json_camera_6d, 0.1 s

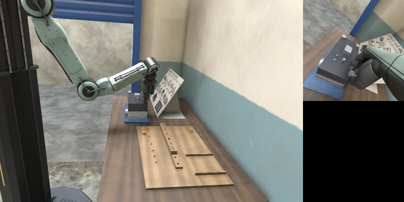R -36 -10 1268, -7 95 32, 2 -32 95, 16, tips 19 38 148, 31 72 150, 8 72 150, -13 49 76. Base. Camera 1343, 7 -94 -32
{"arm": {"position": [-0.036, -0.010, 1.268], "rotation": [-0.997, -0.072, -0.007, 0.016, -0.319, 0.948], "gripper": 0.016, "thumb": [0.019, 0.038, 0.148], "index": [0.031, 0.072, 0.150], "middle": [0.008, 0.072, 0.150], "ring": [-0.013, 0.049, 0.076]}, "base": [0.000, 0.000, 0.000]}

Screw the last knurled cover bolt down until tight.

{"arm": {"position": [-0.036, -0.011, 1.269], "rotation": [-0.924, -0.178, 0.338, 0.377, -0.278, 0.884], "gripper": 0.000, "thumb": [0.021, 0.053, 0.144], "index": [0.030, 0.064, 0.148], "middle": [0.007, 0.063, 0.147], "ring": [-0.013, 0.049, 0.073]}, "base": [0.000, 0.000, 0.000]}
